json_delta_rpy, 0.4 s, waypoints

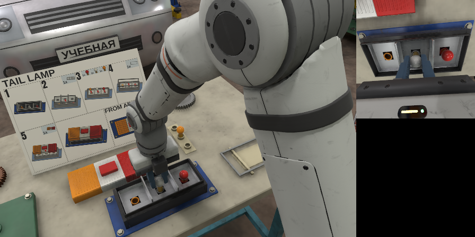R 438 242 70, -1 0 -100, 37 -93 0, 24. Camera -4 190 639, 77 -2 -64, -8 -100 -6

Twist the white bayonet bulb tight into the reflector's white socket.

{"arm": {"position": {"x": 0.0, "y": 0.0, "z": -12.0}, "rotation": {"roll": 0.0, "pitch": 0.0, "yaw": -0.7}, "grip": 0.16}}
